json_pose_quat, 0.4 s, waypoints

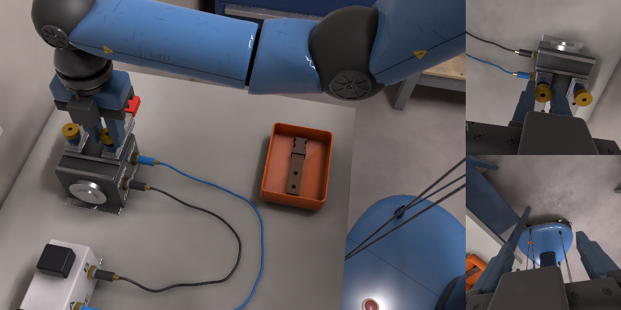R 528 -64 196, 0 0 -100, 0 -100 0, 94. L 576 460 139, 0 0 -100, 90 44 0, 25. Base. Camera 173 690 721, 33 -45 -83, -79 -61 2
{"right": {"position": [0.528, -0.064, 0.196], "rotation": [0.000, 1.000, 0.000, 0.000], "gripper": 0.094}, "left": {"position": [0.576, 0.460, 0.139], "rotation": [0.002, -0.528, -0.849, 0.000], "gripper": 0.025}, "base": [0.000, 0.000, 0.000]}

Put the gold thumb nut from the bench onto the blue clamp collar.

{"right": {"position": [0.528, -0.063, 0.195]}, "left": {"position": [0.577, 0.460, 0.136], "rotation": [0.001, -0.528, -0.849, -0.001], "gripper": 0.000}}
